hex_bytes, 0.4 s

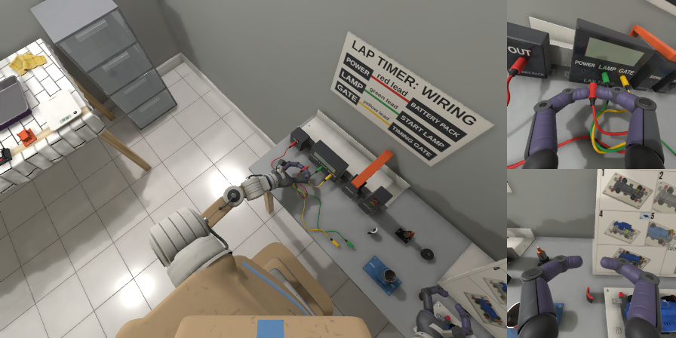R 469 777 -77, 73 31 61, 64 0 -77, 24, tips 0 -21 130, 0 20 130. L 123 868 349, 83 35 44, 55 -33 -77, 6, tips 0 13 130, 0 -9 131. Base. Camera 917, -8 92 38, 100 9 0

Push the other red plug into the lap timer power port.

7FE807801800800800CF88008008008008008007F47588E38EE836763FFF8007F3800800800800800800800
